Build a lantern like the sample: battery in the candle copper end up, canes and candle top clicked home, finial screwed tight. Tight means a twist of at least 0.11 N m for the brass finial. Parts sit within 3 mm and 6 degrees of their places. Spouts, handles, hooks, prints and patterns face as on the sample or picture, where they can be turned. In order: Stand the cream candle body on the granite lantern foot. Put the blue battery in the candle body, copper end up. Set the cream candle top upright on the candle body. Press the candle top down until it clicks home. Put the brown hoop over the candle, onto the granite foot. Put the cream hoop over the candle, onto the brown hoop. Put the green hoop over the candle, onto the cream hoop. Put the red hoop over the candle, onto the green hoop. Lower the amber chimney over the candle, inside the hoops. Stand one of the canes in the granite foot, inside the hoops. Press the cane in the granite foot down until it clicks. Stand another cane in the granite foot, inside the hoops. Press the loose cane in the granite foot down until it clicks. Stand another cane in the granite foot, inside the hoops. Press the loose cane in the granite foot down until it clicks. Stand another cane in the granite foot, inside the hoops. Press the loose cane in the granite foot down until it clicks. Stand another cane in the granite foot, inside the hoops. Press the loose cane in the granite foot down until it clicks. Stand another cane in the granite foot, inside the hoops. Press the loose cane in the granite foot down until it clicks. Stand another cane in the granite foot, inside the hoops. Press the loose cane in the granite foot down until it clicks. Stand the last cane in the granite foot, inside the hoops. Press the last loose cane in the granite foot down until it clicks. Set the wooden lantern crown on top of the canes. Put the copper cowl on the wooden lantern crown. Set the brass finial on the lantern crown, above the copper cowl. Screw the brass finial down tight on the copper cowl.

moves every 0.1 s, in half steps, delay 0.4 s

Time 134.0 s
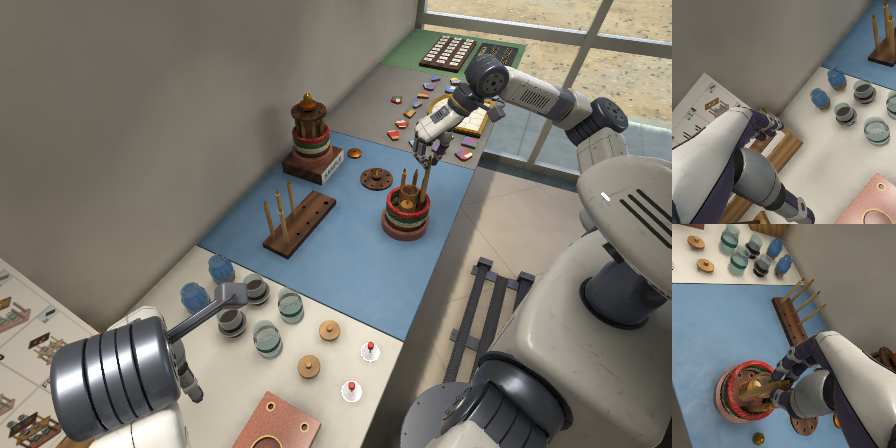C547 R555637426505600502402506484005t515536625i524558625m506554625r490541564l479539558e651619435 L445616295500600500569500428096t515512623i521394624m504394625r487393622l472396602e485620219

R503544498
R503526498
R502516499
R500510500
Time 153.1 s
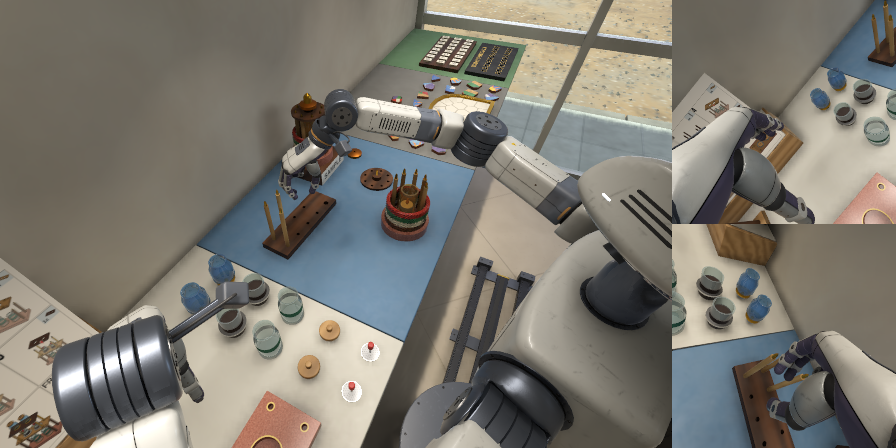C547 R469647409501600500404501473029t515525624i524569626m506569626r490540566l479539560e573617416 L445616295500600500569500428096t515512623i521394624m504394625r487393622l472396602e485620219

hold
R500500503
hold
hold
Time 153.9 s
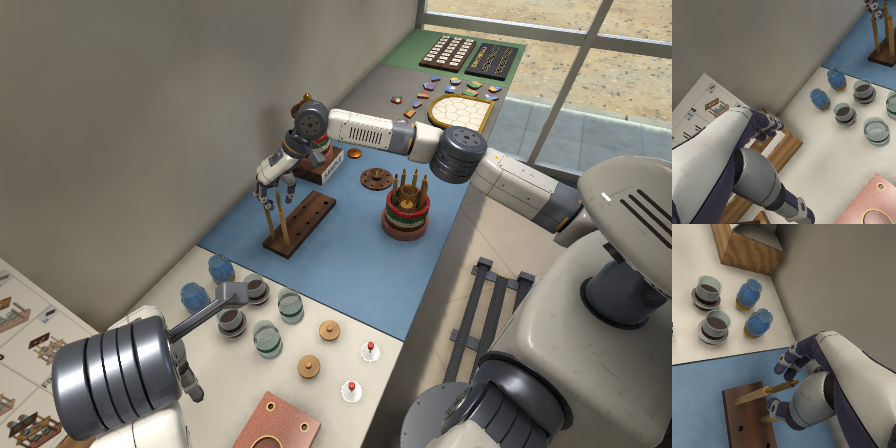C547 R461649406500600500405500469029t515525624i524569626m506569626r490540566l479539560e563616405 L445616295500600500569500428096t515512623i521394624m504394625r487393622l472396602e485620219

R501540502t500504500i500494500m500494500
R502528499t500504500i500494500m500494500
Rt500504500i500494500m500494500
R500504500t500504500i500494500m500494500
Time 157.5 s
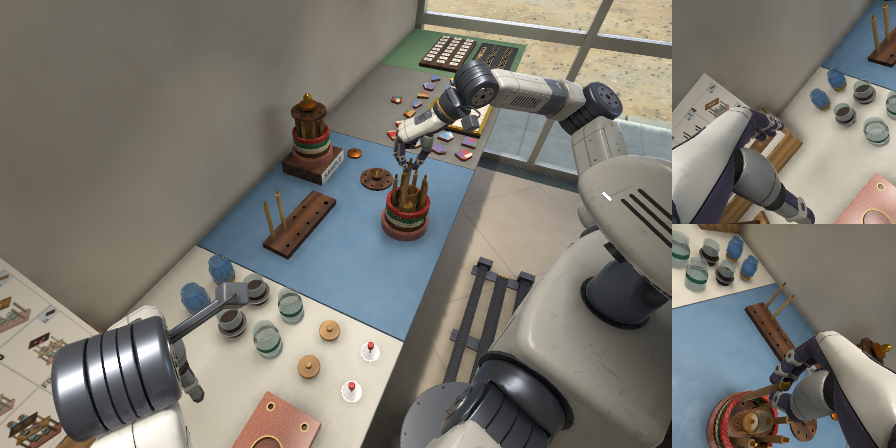C547 R546633419499600500401499511005t515534625i525554626m507554626r491541564l479540557e647610435 L445615295500600500569500428096t515512623i521394624m504394625r487393622l472396602e485620219

R500500500500500500500
R500500500
hold
R496508505500500497500
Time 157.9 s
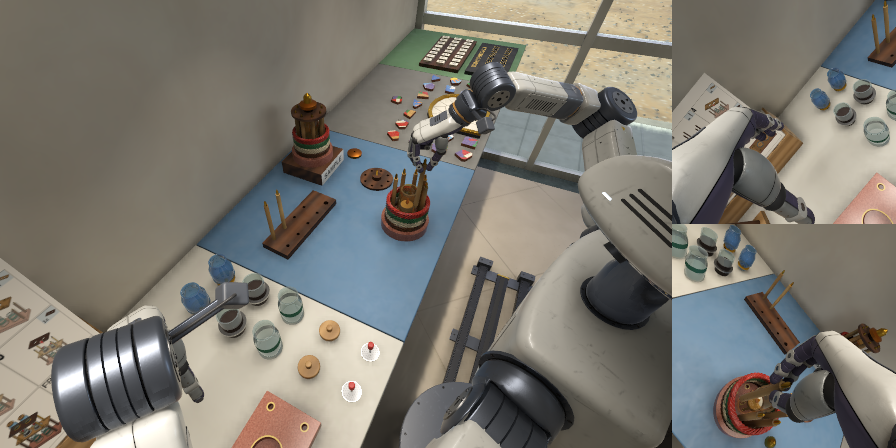C547 R550634420500600500401500513005t515534625i525554626m507554626r491541564l479540557e651611434 L445616295500600500569500428096t515512623i521394624m504394625r487393622l472396602e485620219

R494518509499500496500
R494538509499500496500
R498554504
R500568500
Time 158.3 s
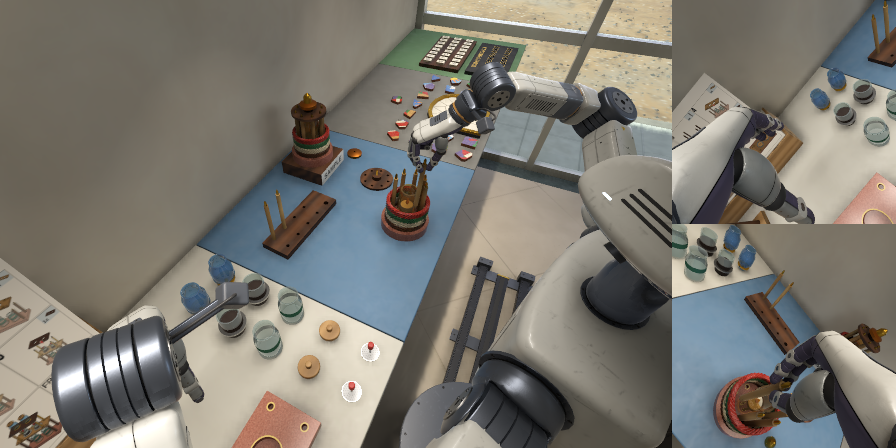C547 R550635420501600501401501513005t515534625i525554626m507554626r491541564l479540557e651611434 L445616295500600500569500428096t515512623i521394624m504394625r487393622l472396602e485620219

R500570500
R500558497e510518500
R501542494e509508499
R500526497
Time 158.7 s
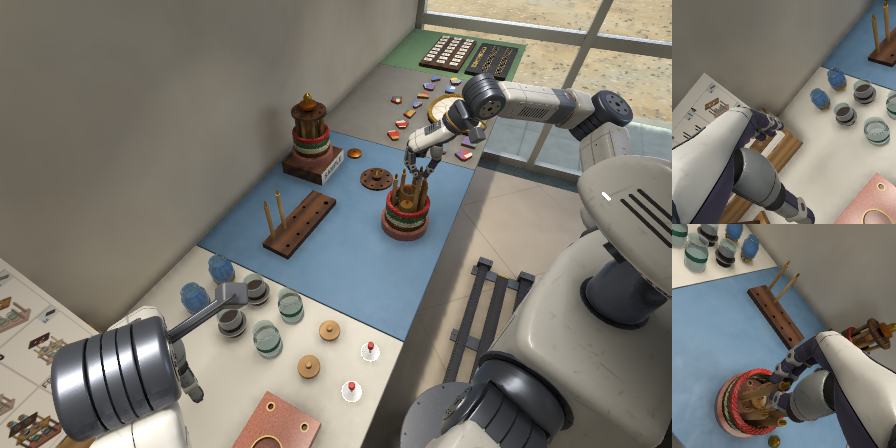C547 R549644421503600500401503513005t515534625i525554626m507554626r491541564l479540557e651615435 L445616295500600500569500428096t515512623i521394624m504394625r487393622l472396602e485620219

R500516500
R500510500
R500510500
R500510497
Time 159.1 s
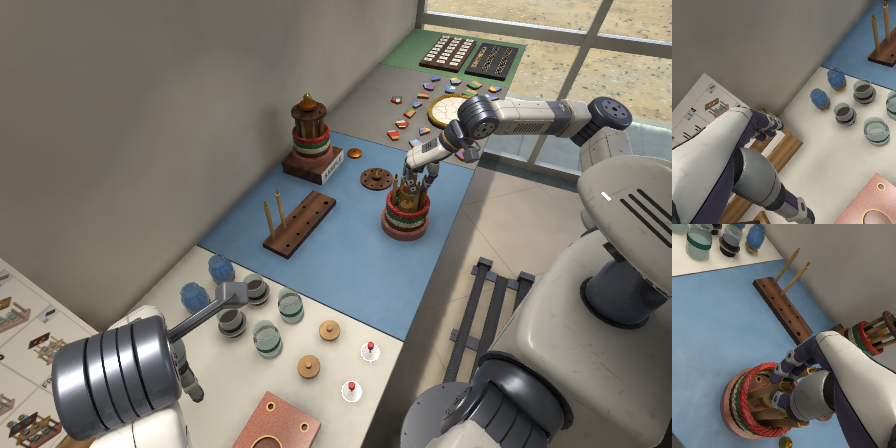C547 R549654421503600500401503513005t515534625i525554626m507554626r491541564l479540557e652618435 L445616295500600500569500428096t515512623i521394624m504394625r487393622l472396602e485620219

R502508496503500500500
hold
R500502500
hold
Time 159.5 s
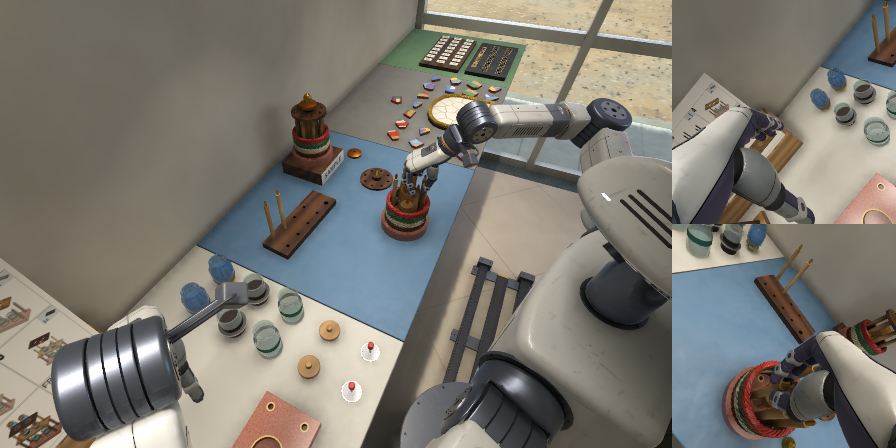C547 R549656421503600500401503513005t515534625i525554626m507554626r491541564l479540557e653618435 L445616295500600500569500428096t515512623i521394624m504394625r487393622l472396602e485620219

hold
hold
R502502499t500502500i500499500m500499500
Rt500501500i500499500m500499500
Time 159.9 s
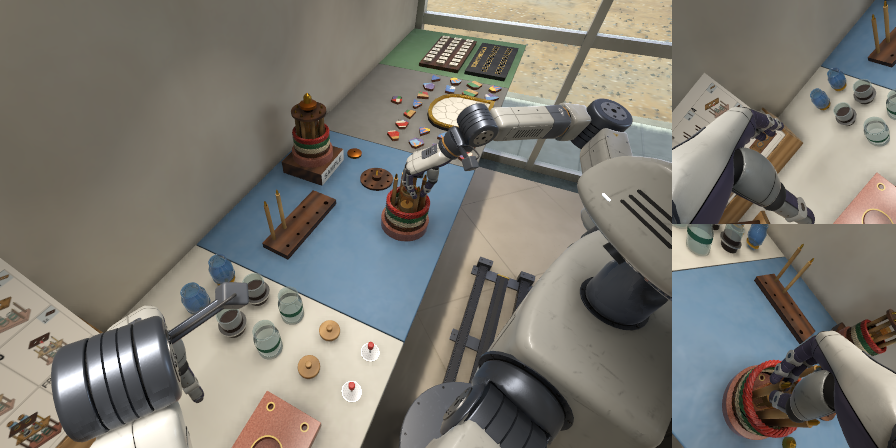C547 R550657420502600502401502513005t515534625i525554626m507554626r491541564l479540557e653619435 L445616295500600500569500428096t515512623i521394624m504394625r487393622l472396602e485620219

R503494500498500504500t500498500i500502500m500502500
R503482500496500505500t500496500i500504500m500504500
R503478500t500495500i500505500m500505500
R502480499t500497500i500506500m500506500
R500488500t500501500r500500501l500500501
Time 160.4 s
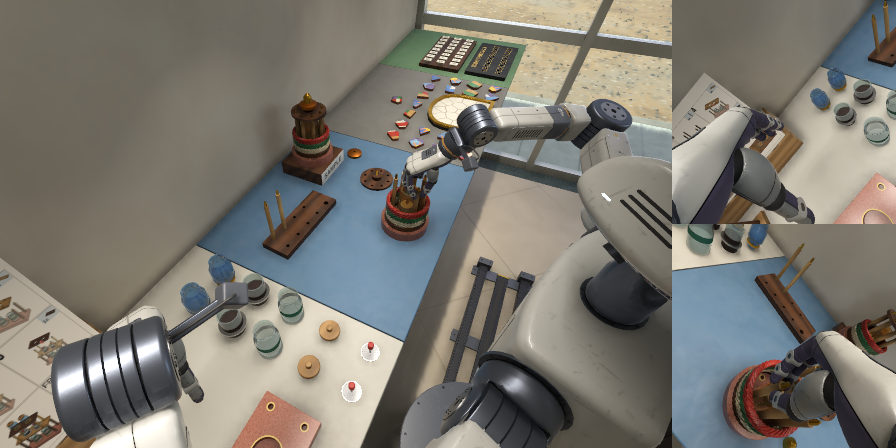C547 R550657420502600501401502513006t515534625i525554626m507554626r491541564l479540557e653619435 L445616295500600500569500428096t515512623i521394624m504394625r487393622l472396602e485620219

Ri499502499m500502499r500500502
Rl500500502
Rt500502500i499500500
hold
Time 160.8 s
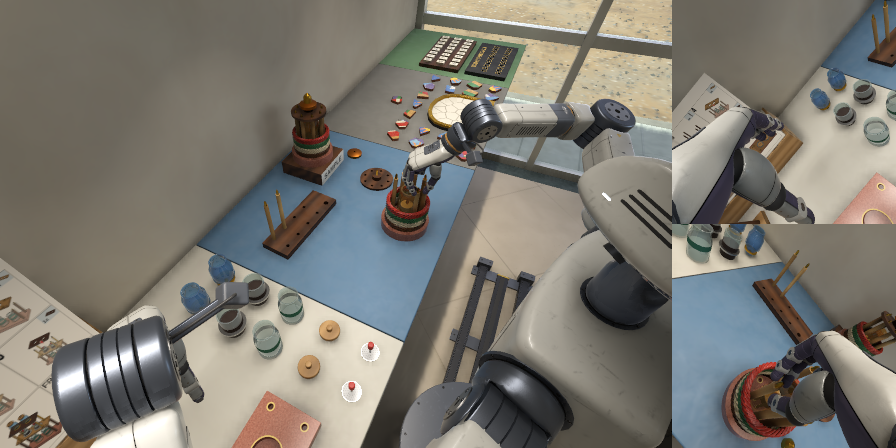C547 R550653420500600500401500513016t515529625i525560626m507560626r491541564l479540557e654618434 L445616295500600500569500428096t515512623i521394624m504394625r487393622l472396602e485620219

Rt500507499i500496500m499495500l500499501
Ri500495500r500499501
Rt500506500i500495500m500495500
Rt500504500i500495500m500495500
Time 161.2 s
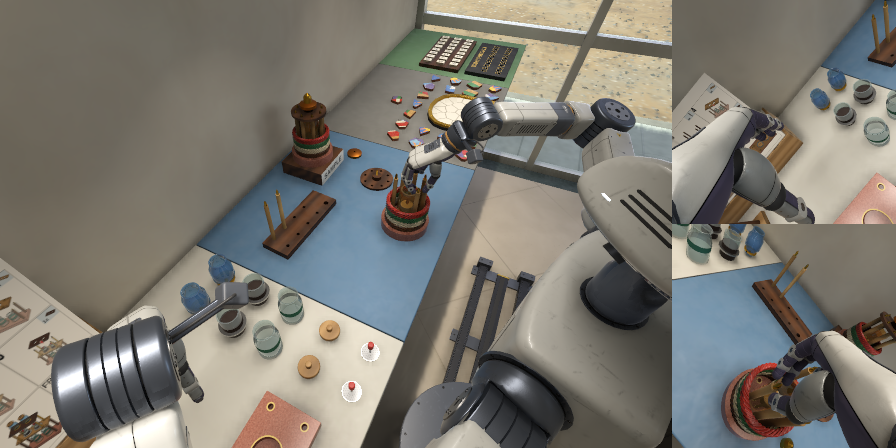C547 R550653420500600500401500513014t515532625i524562625m507561625r491541566l478540559e654618434 L445616295500600500569500428096t515512623i521394624m504394625r487393622l472396602e485620219

Rt500504500i500495500m500495500
Rt500501500m500495500
Rt501504499i499498499m500499499r499500499l501500499
Rt501505498m500501499r500500497l501500497
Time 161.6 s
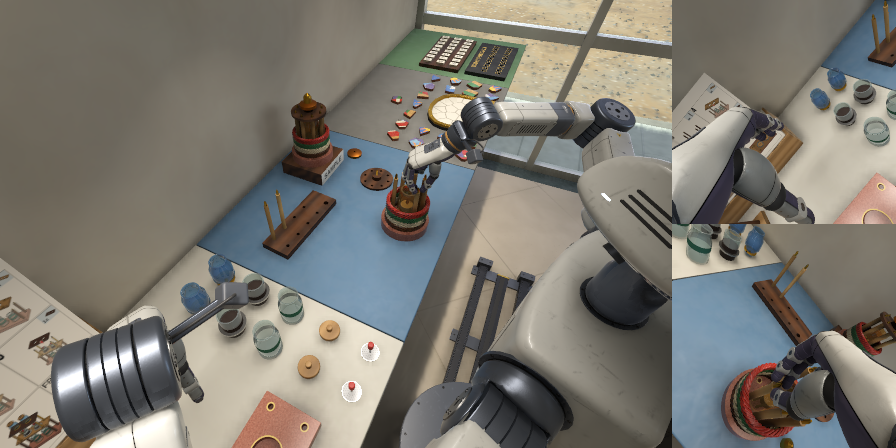C547 R550653420500600500401500513002t515539625i524556626m506555625r491540567l478539560e654618434 L445616295500600500569500428096t515512623i521394624m504394625r487393622l472396602e485620219

R502502499t501508498i499496499m500499499r500500497
R500506497m500497499r500500497l500500497
R500512497t500505499r500500497
R499520498t500505498l500501498
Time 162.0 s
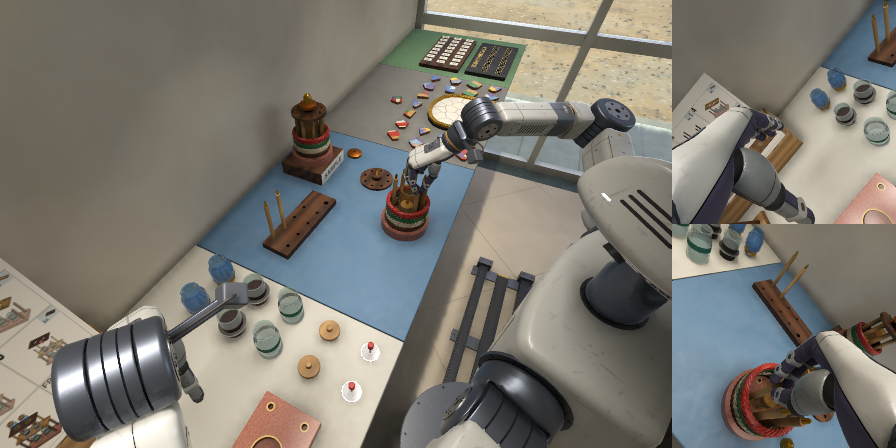C547 R550653420500600500401500513000t515540625i524555626m506552625r490540566l479539559e654618434 L445616295500600500569500428096t515512623i521394624m504394625r487393622l472396602e485620219

R500524500t500505498i499496498r500501498
R501526502t501506498r500501498l500501498
R502526503i499497499m500501501r500501498l500501498
Rr500501498
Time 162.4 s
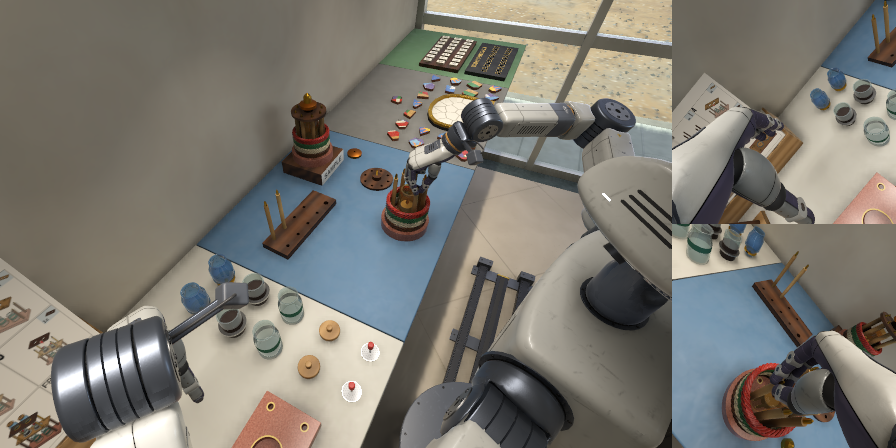C547 R550653420500600500401500513000t515543624i524553626m506549624r490540562l479539556e654619434 L445615295500600500569500428096t515512623i521394624m504394625r487393622l472396602e485620219

R497518502l500501498
R498504501r499501498
R498486504
R497464502
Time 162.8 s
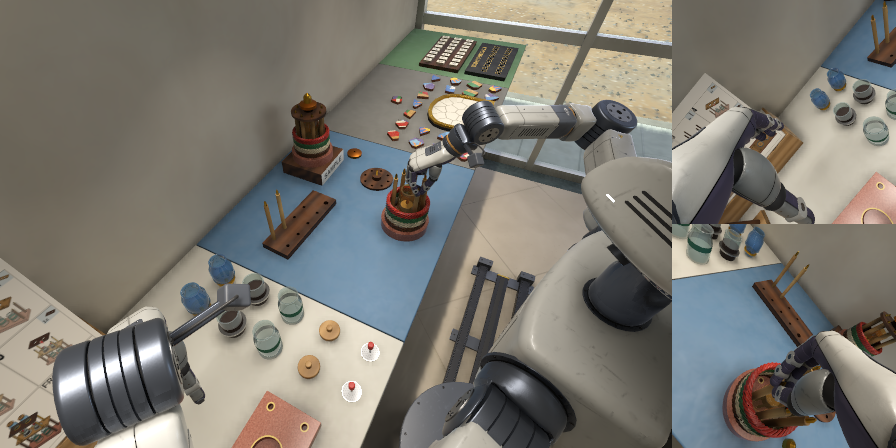C547 R550654420499600500401499513000t515541624i523551625m506547622r490541560l478541554e655619434 L445615295500600500569500428096t515512623i521394624m504394625r487393622l472396602e485620219

R497458500
R498470501
R500492500r500501500
hold
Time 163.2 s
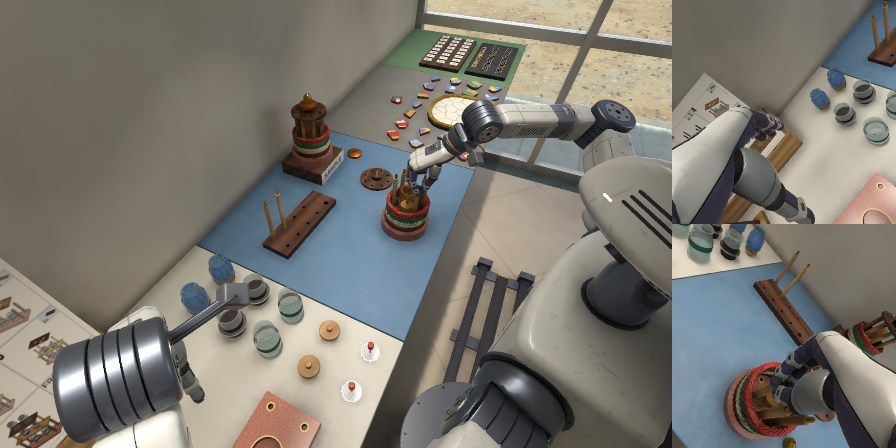C547 R550653420500600499401501513000t515542624i524552626m506548623r490542558l478541552e654618434 L445616295500600500569500428096t515512623i521394624m504394625r487393622l472396602e485620219

hold
R488494501
R471490501t500499499i500501499m500503500r500499501l501500501
R442488502500502500500t499488501i501510500m500512501r500498504l501497503e444478511
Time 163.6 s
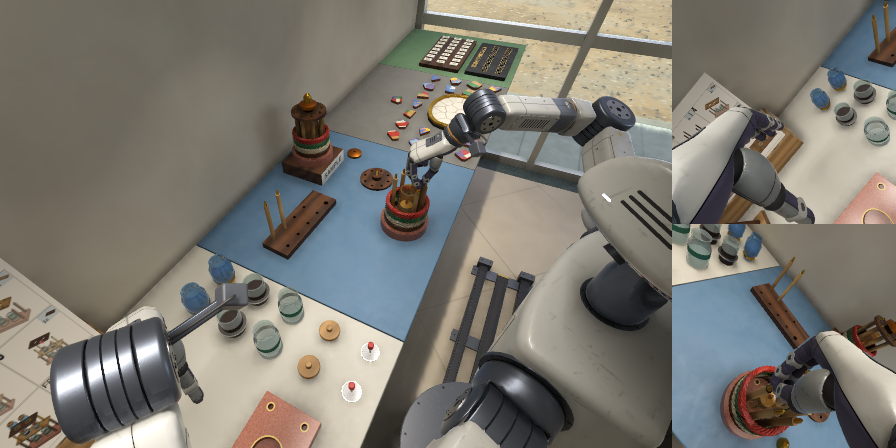C547 R550648420500600500401500513000t516545623i523552625m506550624r490542558l478541552e653617434 L445616295500600500569500428096t515512623i521394624m504394625r487393622l472396602e485620219

R416490503500504500500t499481501i502516500m500518501r500498507l500499504e419470511
R396490503500506500500t499483501i500514500l500499503e399474511
R389494503501506502500r500500504l500500502e393482505
R389496503501506502500t500496500r500500502l500500502e391484499
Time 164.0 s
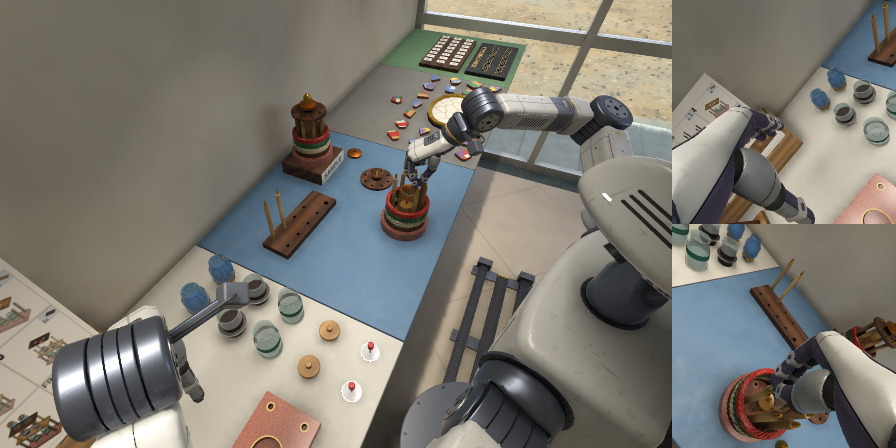C547 R545646420500600500401500514000t516542623i524555625m506554624r490541559l479540553e648615435 L445615295500600500569500428096t515512623i521394624m504394625r487393622l472396602e485620219

R389498503501506502500
R389498503500506500500r500500501l501500502
R387502504
R386502505501504502500
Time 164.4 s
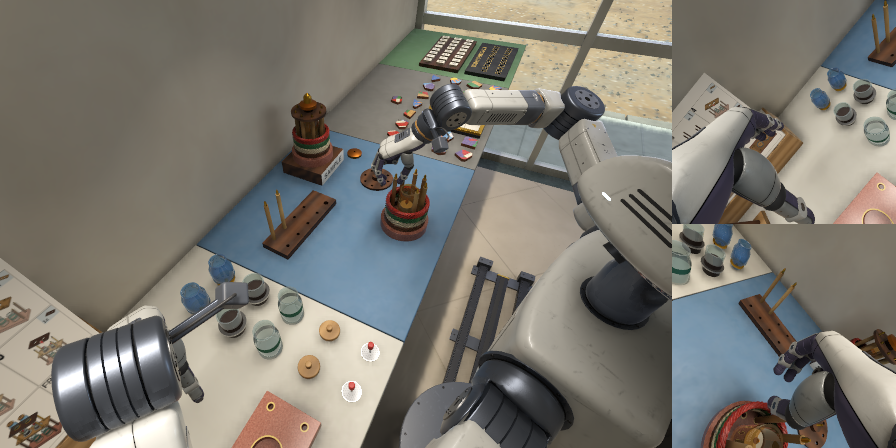C547 R526645421500600500401500517027t515526624i524569625m506568625r490540565l478539557e627610437 L445616295500600500569500428096t515512623i521394624m504394625r487393622l472396602e485620219

R387502504501506502500l500500501
R389502503501506502500e396498458
R389504503501506502500e395500450
R387506504501506502500e395502440
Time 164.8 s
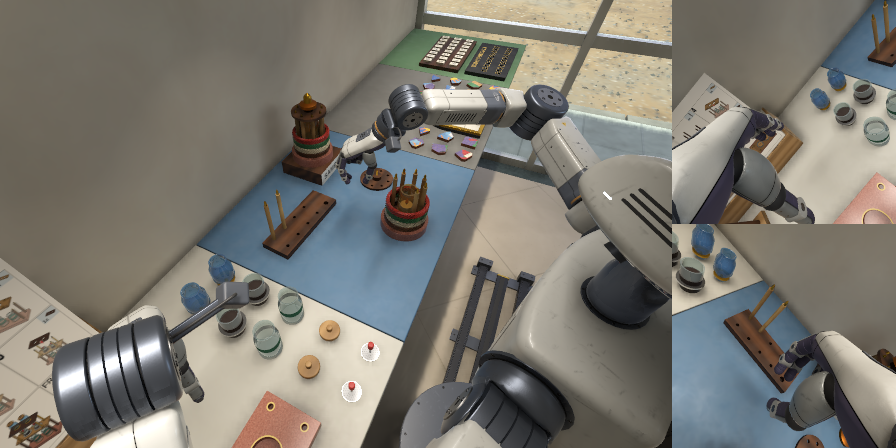C547 R501645421501600499402501520029t515525624i524569625m506568625r490540566l479539559e605609433 L445616295500600500569500428096t515512623i521394624m504394625r487393622l472396602e485620219

R387508504501506502500
R396510506
R407512505501504502500
R429512504501504502500
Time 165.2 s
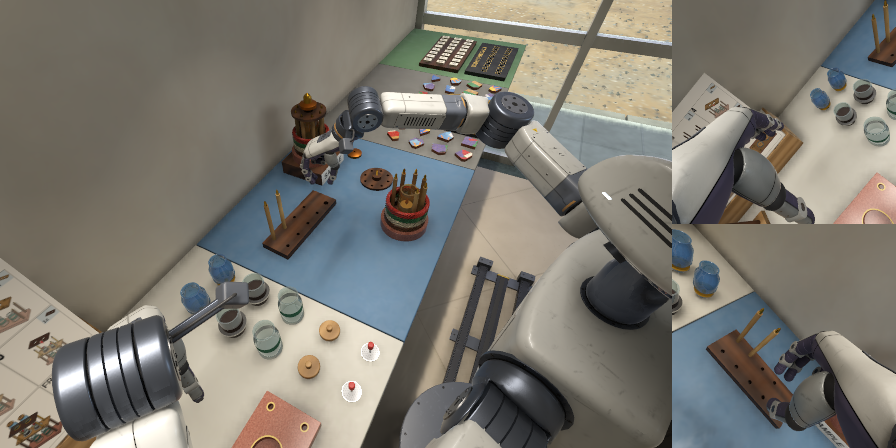C547 R482645422501600499403501524029t515525624i524569625m506569625r490540566l478539559e584610423 L445616295500600500569500428096t515512623i521394624m504394625r487393622l472396602e485620219

R452512502
R477510502
hold
hold
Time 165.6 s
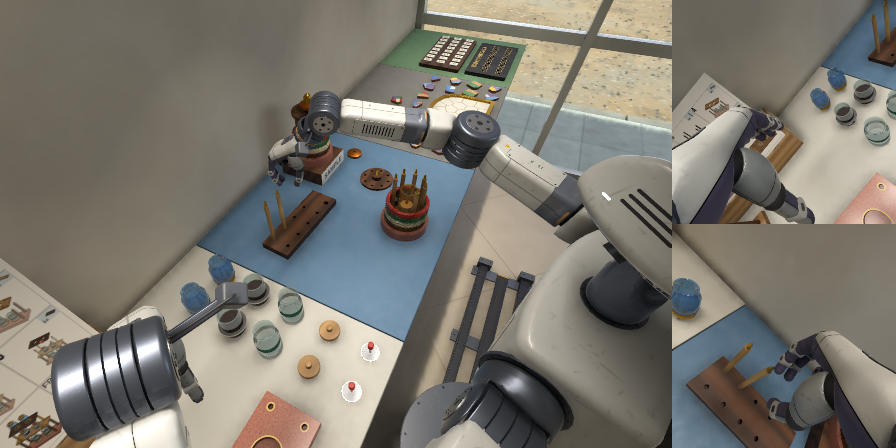C547 R462647422500600499404501527029t515525624i524569625m506569625r490540566l478539559e564613406 L445616295500600500569500428096t515512623i521394624m504394625r487393622l472396602e485620219

R500500503
hold
hold
R500514500t500505500i500496500m500495500
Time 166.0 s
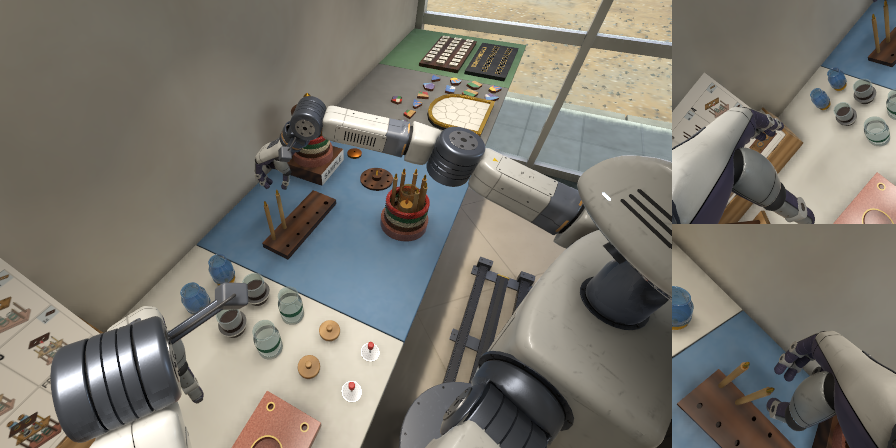C547 R457649422500600500404500527029t515525624i524569625m506569625r490540566l478539559e560614401 L445616295500600500569500428096t515512623i521394624m504394625r487393622l472396602e485620219

R500530500
R501544502t500505500i500496500m500495500
R500548500t500504500i500496500m500495500
R500540500t500504500i500496500m500495500
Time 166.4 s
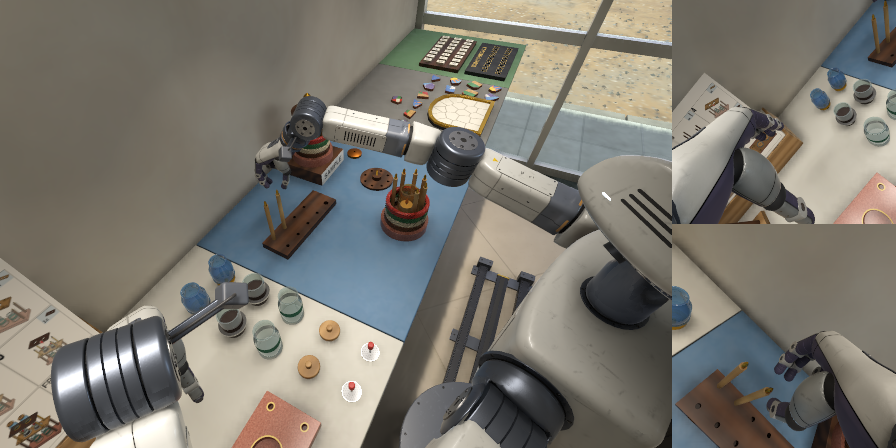C547 R457649423500600500404500527029t515525624i524569625m506568625r490540566l478539559e560614401 L445616295500600500569500428096t515512623i521394624m504394625r487393622l472396602e485620219

R500526500t500504500i500496500m500495500
R500512500t500504500i500496500m500495500
Rt500504500i500496500m500495500
Rt500504500i500495500m500495500
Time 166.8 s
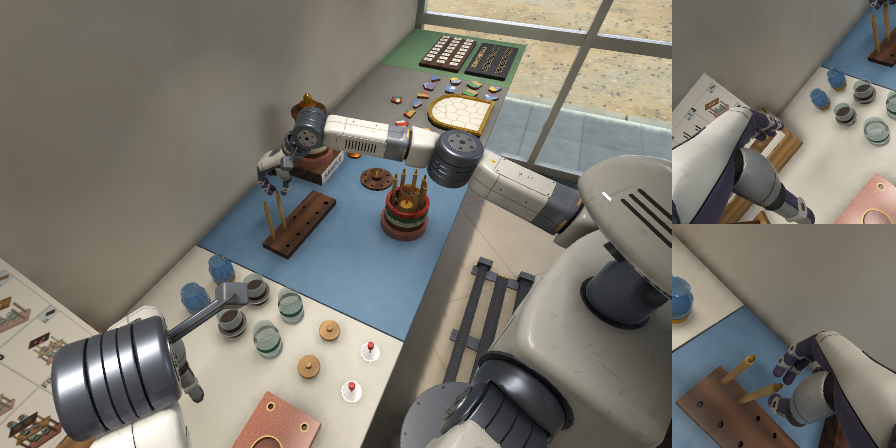C547 R457657423500600500404500527016t515531624i524563625m506561625r490540566l478539559e561619404 L445616295500600500569500428096t515512623i521394624m504394625r487393622l472396602e485620219

R500500500t500504500i500495500m500495500
Rt500502499i499499499m500499499
Rt501506498i499498499m500499499r500500498l501500499
Rt501508497m500498498r500500497l501500497
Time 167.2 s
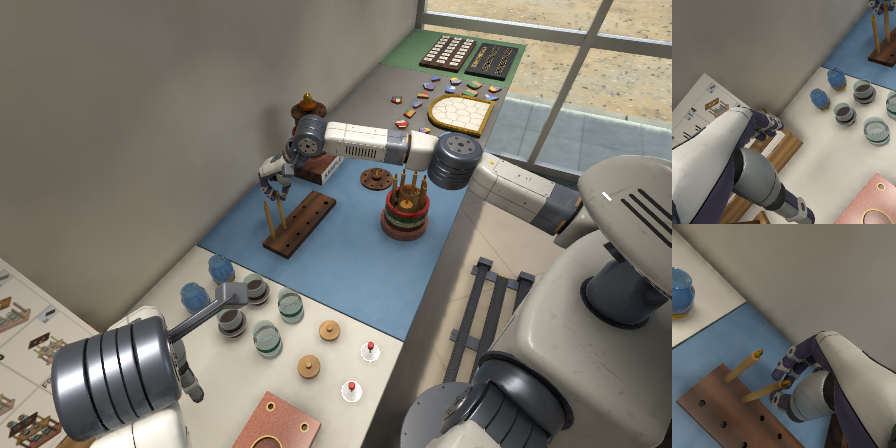C547 R457660423500600500404500527006t515536625i524558625m506555626r490540566l478539559e562620404 L445616295500600500569500428096t515512623i521394624m504394625r487393622l472396602e485620219

Ri499496499
Rr500500497l500500497
R500492500t500504499i499497499r500500497
R500478500t500503499m500499499l500500498
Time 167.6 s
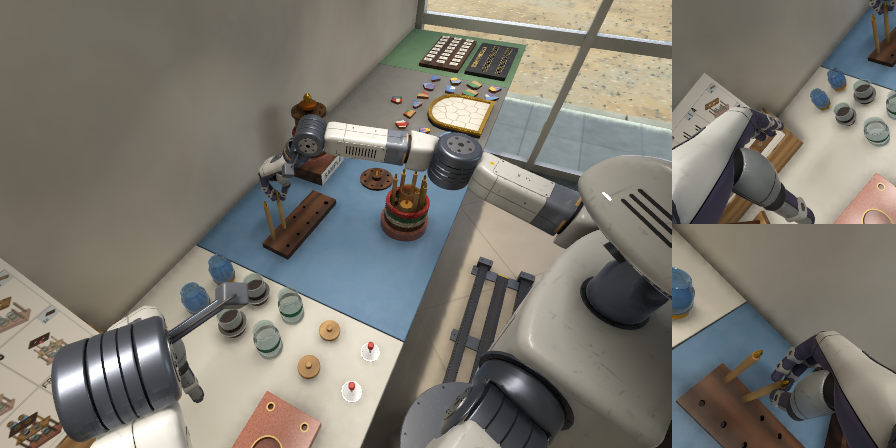C547 R457660423500600500404500527004t515537624i524558625m506554625r490540565l479539559e562620404 L445616295500600500569500428096t515512623i521394624m504394625r487393622l472396602e485620219

R507454500t500502500m500499500r500501498l500501499
R517428500i500498499r500501499e516458508
R540414504500496500500m500500501r500501500l500500501e538448532
R564416503500492500500t500502499r500500501
